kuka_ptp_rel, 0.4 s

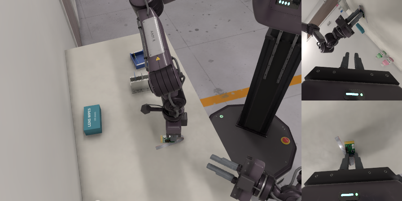R joints 66 45 -86 87 -75 -16 11, 485 -231 20, 0 1 -100, -88 -47 -1, 16. L joints 58 21 -88 52 -6 61 98, 583 -59 145, -3 -100 0, 71 -3 -71, 16. Torso joints 767. Camera 945 2 850, -52 -36 -77, -49 87 -7

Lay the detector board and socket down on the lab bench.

R: GRIP(31.3)
